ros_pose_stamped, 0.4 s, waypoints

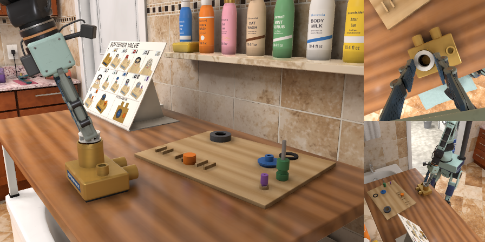R 446 47 122, 28 -18 -94, -56 -83 -1, 42. Base. Camera -39 -463 302, 83 49 -25, 50 -86 -2
pose: {position: {x: 0.4460, y: 0.0467, z: 0.1219}, orientation: {x: 0.942, y: -0.292, z: 0.160, w: 0.044}}
gripper: {position: 0.0419}
base: {forward: 0.0000, left: 0.0000, turn_left: 0.000}

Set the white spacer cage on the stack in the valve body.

pose: {position: {x: 0.4460, y: 0.0471, z: 0.1146}, orientation: {x: 0.942, y: -0.292, z: 0.161, w: 0.044}}
gripper: {position: 0.0359}
base: {forward: -0.0002, left: 0.0000, turn_left: 0.000}
